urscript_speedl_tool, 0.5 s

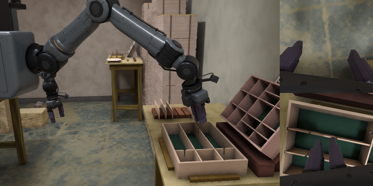R 222 327 837, 30 95 14, 43 -1 -90, 16. L -523 544 1429, 14 99 -2, -23 1 -97, 94. Base. Camera 1291, 0 26 97, 100 1 0

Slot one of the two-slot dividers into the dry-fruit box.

speedl(in_tool([0.138, -0.229, 0.047, 0.29, 0.02, -0.83]), a=5) # right
rq_move(212) # right
speedl(in_tool([0.000, 0.000, 0.000, 0.00, 0.00, 0.00]), a=5) # left
rq_move(0) # left
set_base([0.000, 0.000, 0.000])
